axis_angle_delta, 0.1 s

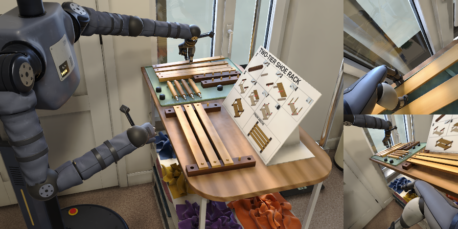R 311 87 10, -57 47 -68, 66 75 -4, 96, tips 15 -12 123, 21 106 124, 4 106 125, -13 107 122, -28 104 102. L 468 751 32, 0 0 -100, 36 -93 0, 28, tips 15 -26 124, 23 -69 125, 7 -69 125, -10 -40 63, -21 -39 57. Base. Camera 587 -968 806, -10 83 -55, 99 12 -1

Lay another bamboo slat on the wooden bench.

right position: 0.0 0.0 0.0; thumb: 0.0 0.0 0.0
left position: -0.1 0.0 1.6; rotation: 0.01 -0.70 0.71 0.1; gripper: 1.4; thumb: 0.1 -0.8 -0.2; index: 0.0 0.3 -0.1; middle: 0.0 0.4 -0.1; ring: 0.0 0.0 -0.2; little: 0.0 0.0 -0.2
base: 0.0 0.0 0.0
